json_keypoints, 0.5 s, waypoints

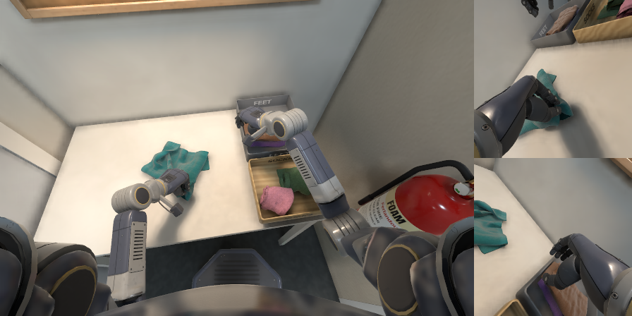R 551 -29 969, 20 14 -97, 80 55 24, 44, tips 15 17 124, 21 76 125, 4 76 125, -13 77 122, -28 79 109. L 375 188 854, 6 -3 -100, -90 43 -7, 2, tips 17 -35 126, 21 -52 126, 4 -54 125, -13 -48 122, -28 -49 109. Base. Head 0 58. Camera 101 0 1508, 53 0 -85, 0 -100 0
{"right": {"points": [527.6, -45.5, 1085.1, 525.7, -46.4, 960.9, 576.7, -11.3, 976.3], "thumb": [14.9, 17.2, 124.2], "index": [20.7, 75.8, 125.0], "middle": [4.0, 76.2, 125.2], "ring": [-12.6, 77.1, 121.6], "little": [-27.9, 78.8, 109.2]}, "left": {"points": [366.9, 192.1, 974.1, 364.4, 193.3, 853.6, 384.6, 183.6, 855.2], "thumb": [17.1, -35.5, 125.5], "index": [21.5, -51.8, 126.1], "middle": [3.9, -54.1, 125.4], "ring": [-12.8, -47.8, 121.7], "little": [-28.0, -48.7, 109.5]}, "base": [0.0, 0.0, 0.000], "head": [-0.001, 1.012]}

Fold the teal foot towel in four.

{"right": {"points": [524.0, 0.0, 1066.8, 514.6, -5.6, 943.2, 567.8, 28.0, 954.1], "thumb": [15.0, 17.0, 124.2], "index": [20.6, 75.9, 124.9], "middle": [4.0, 76.3, 125.1], "ring": [-12.6, 77.2, 121.6], "little": [-27.9, 79.0, 109.2]}, "left": {"points": [357.2, 227.1, 984.2, 355.6, 227.8, 863.7, 373.5, 219.1, 865.1], "thumb": [17.4, -57.4, 117.6], "index": [19.7, -39.1, 121.2], "middle": [4.3, -49.1, 123.2], "ring": [-12.5, -47.2, 121.6]}, "base": [0.0, 0.3, 0.000], "head": [0.002, 1.010]}
